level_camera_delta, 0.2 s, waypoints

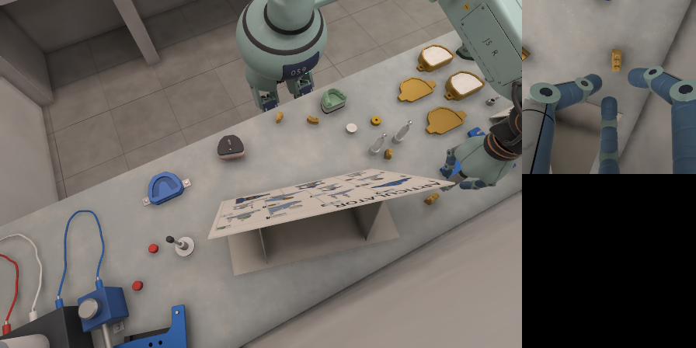R 406 597 240, 0 100 0, 12 0 -99, 27, tips 0 -17 147, 26 15 147, -15 9 147. Base. Camera 706, -4 91 40, 100 5 0

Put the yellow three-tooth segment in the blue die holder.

R502527493500491500499i500499500m500500500 B500500500
